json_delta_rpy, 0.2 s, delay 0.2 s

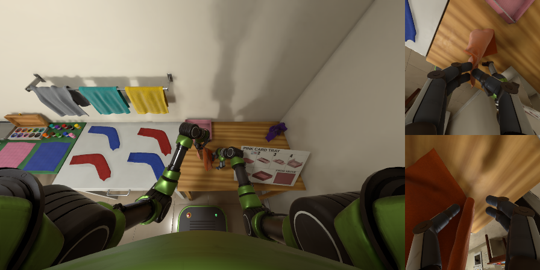R 453 -97 92, -15 23 -96, -84 -54 0, 47, tips 0 -32 145, 12 32 146, -12 32 146. L 501 0 267, 0 0 -100, 50 -87 0, 0, tips 0 8 142, 12 -8 144, -12 -9 145. Base. Head 0 57. Camera 103 -1 1019, 54 0 -84, 0 -100 0

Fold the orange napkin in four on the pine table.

{"right": {"position": {"x": -3.5, "y": 9.0, "z": -7.6}, "grip": 0.30, "thumb": {"thumb_x": 0.0, "thumb_y": -1.0, "thumb_z": 1.3}, "index": {"index_x": 0.0, "index_y": 0.1, "index_z": 0.9}, "middle": {"middle_x": 0.0, "middle_y": 0.2, "middle_z": 0.7}}}
